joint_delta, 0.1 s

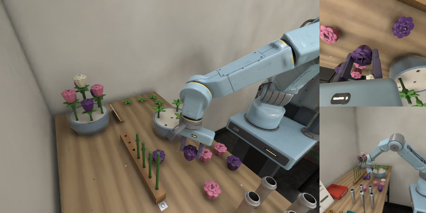R joints -34 45 -54 102 40 61 89, 604 7 92, 17 9 -98, 48 -88 0, 45. Torso joints 503. Base. Camera 870 260 482, -45 -71 -54, -85 52 3

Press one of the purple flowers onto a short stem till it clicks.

R504455467503441537510494 B500500500
